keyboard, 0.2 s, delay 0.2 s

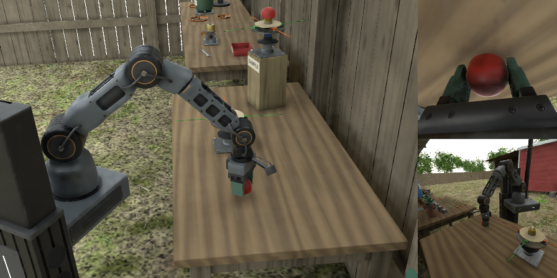R 74 800 1163, 0 100 1, -45 0 -89, 57. Base. Camera 848, -2 48 88, 100 4 0

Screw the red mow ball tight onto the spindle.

> d9 r22 w35 q5 x9
